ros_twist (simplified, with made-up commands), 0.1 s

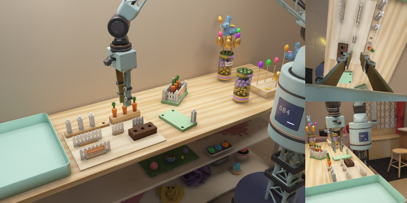R 732 -419 923, -2 1 -100, 8 -100 -1, 35. Base. Camera 1193 645 1543, -43 -76 -48, -87 50 0

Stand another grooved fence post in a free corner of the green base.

twist: {linear: {x: 0.212, y: -0.094, z: 0.005}, angular: {x: 0.00, y: 0.03, z: -0.05}}
gripper: {position: 0.035}
cmd_vel: {linear: {x: 0.000, y: 0.000}, angular: {z: 0.00}}
